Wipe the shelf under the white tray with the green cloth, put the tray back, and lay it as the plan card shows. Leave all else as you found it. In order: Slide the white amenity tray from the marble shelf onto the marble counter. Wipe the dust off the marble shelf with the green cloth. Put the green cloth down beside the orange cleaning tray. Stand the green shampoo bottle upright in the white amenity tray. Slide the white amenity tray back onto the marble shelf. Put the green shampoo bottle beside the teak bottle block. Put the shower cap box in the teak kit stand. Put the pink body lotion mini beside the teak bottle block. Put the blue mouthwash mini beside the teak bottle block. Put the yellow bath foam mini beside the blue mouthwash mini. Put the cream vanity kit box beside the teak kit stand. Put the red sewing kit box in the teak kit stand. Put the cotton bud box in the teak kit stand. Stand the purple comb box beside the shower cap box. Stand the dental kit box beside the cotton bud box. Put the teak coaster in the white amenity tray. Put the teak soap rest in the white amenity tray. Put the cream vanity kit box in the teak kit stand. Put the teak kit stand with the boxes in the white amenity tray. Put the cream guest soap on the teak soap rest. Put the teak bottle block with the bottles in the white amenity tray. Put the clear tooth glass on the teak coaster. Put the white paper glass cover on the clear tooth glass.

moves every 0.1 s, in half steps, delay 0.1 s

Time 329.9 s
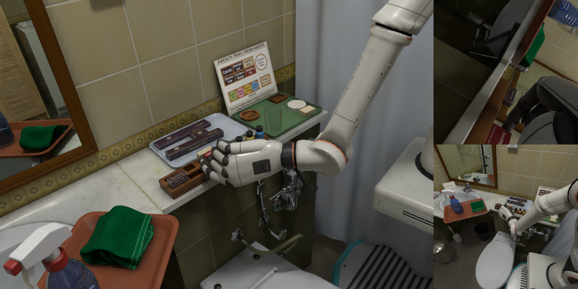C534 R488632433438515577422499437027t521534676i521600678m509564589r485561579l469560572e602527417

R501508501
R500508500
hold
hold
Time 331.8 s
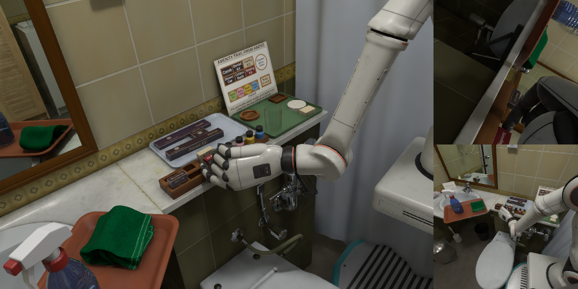C534 R488634433438515577422499437031t521531676i521603678m509564589r485561579l469560572e600528416

Rm500499508l500498504
Rm500500508r501496506l501497508
Rm500500508r500499507l501499505
R506488497t501499500m500499507r500499506
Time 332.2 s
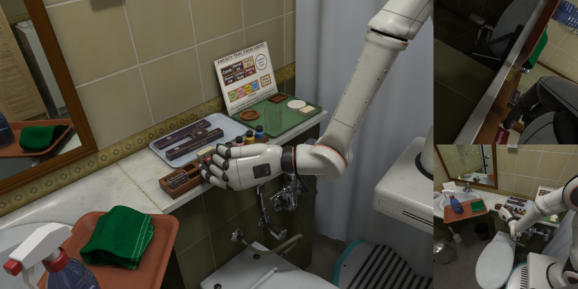C534 R488634433438515577422499437040t521525676i521608678m509563598r486557586l469556579e600528416

R510470491m500499506r500501505l500500502
R510458493495502497500r500500503l500500502
R505456506486504494500r500500503l500500502
R497462524477506489500l501500502
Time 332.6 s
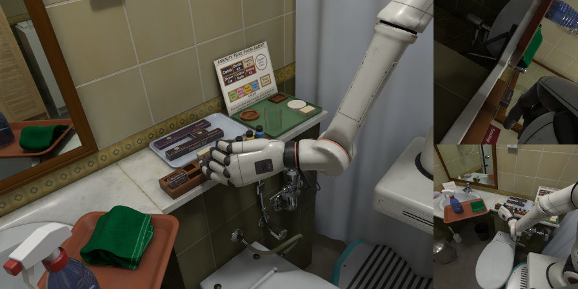C534 R489628431439518577422499438040t522524676i521608678m509562605r486557592l469556582e609524418

R489470542471506483500
R484476552469506480500l501499502
R483480559469506480500
R480484561469506480500
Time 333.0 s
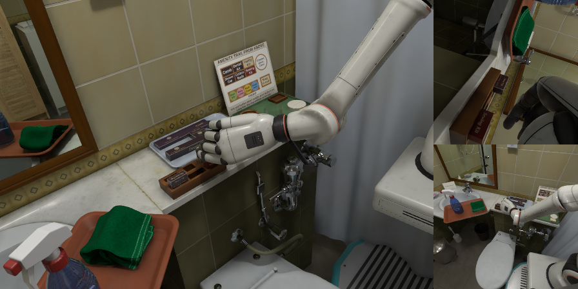C534 R487624440446541574418497442040t522524676i521608678m509562605r486557594l470555584e620520424

R478488563470506479500
R478490565469504477500
R479492567469502477500
R479496567469500477500
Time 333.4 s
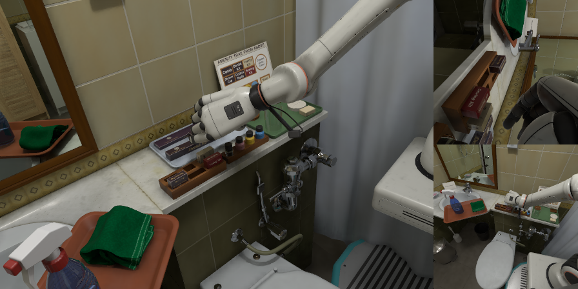C534 R482623456460567562416499446040t522524676i521608678m509562605r486557594l470555585e620520428

R477498567469500477500
R475498565470498479500
R475500565469496480500
R477504567469496480500
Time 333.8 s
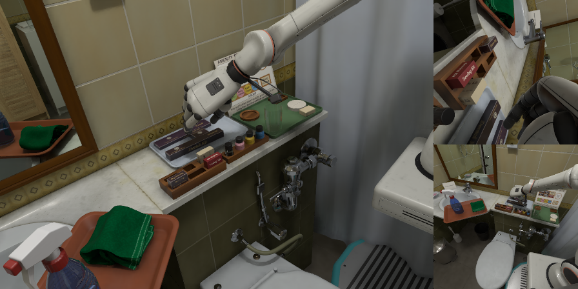C534 R477624468471584547417502445040t522524676i521608678m509562605r486557594l470555585e609524436

R478508565470494481500
R481512560471494483500
R484516552473494484500
R490522536478494490500
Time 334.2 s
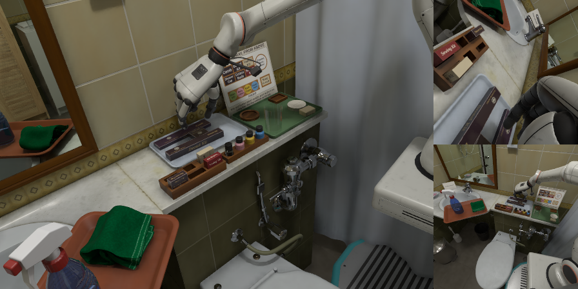C534 R472627480483595526420502441040t522524676i521608678m509562605r486557594l470555585e595534448

R495526521486496494500
R500520508
R501508501
hold
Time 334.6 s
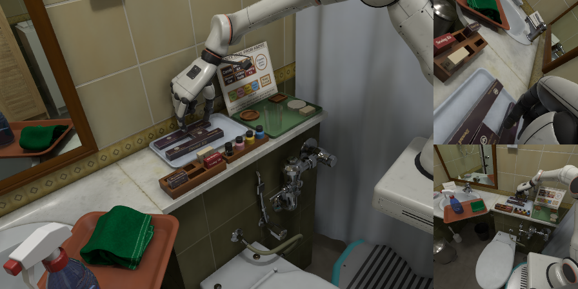C534 R471633484487598517421500438040t522524676i521608678m509562605r486557594l470555585e590538452

hold
hold
hold
R503498497
hold
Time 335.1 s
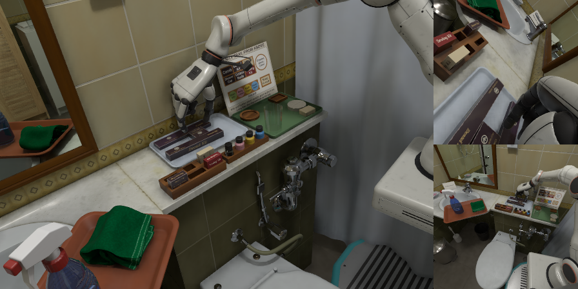C534 R471633484487598517421500438040t522524676i521608678m509562605r486557594l470555585e591538452

hold
hold
R503516500497500500500
R503532500
R500534503
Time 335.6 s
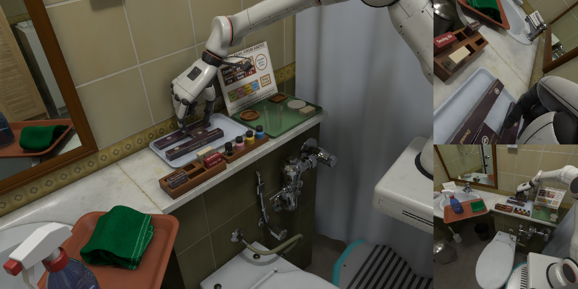C534 R471637484487598516421500438040t522524676i521608678m509562605r486557594l470555585e589539453

R497520505
R498508507
hold
hold
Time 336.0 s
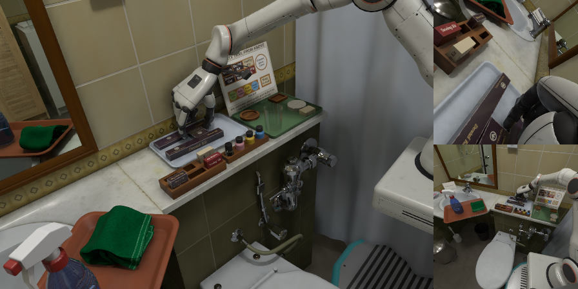C534 R470640485487598516421500438040t522524676i521608678m509562605r486557594l470555585e588541454

hold
Rt499500500
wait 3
Rt500506500i500495500
hold
Ri500495500
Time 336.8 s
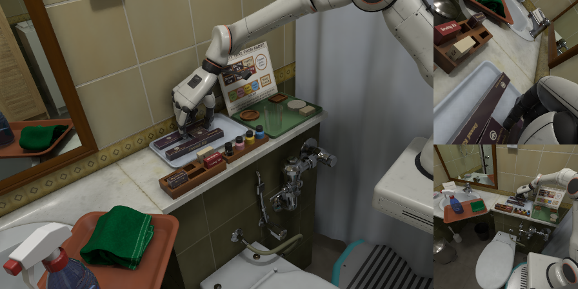C534 R470640485487598516421500439034t522529677i521605678m509562605r486557594l470555585e588541454

Rt500504500i500495500
Rt500504500i500495500
Ri500495500
Rt499500500i500499500
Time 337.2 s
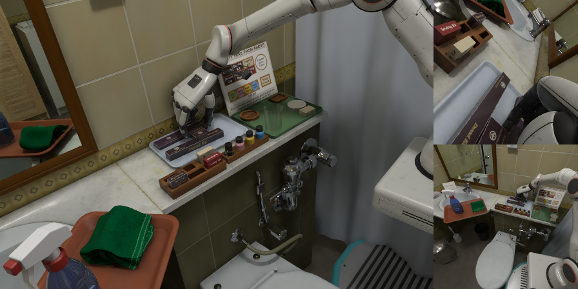C534 R470639485487598516421500438029t522531677i522600678m509562605r486557594l470555585e588541454

Rt500504499i501495499m500500499r500500498l500501499
Rt500509498i501491498m500499495r500500496l501500496
Rt501511498i501489498r500500496l501501496
Rm500500495r500500496l501501496
Rt500511498i501489498m500500495r500500496l501501496
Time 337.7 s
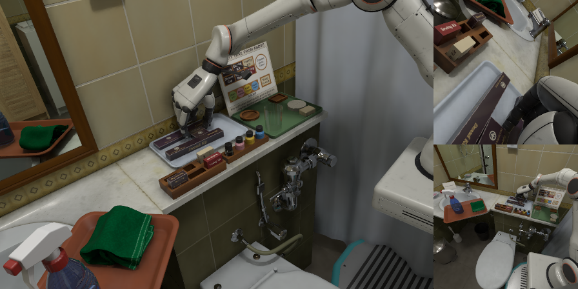C534 R470640485487598516421500438026t522533676i522599678m509561600r486557589l470556580e588541454

Rr500500496
Rm500500496r500501496l500501497
Rm500500496r500501496l500501497
hold
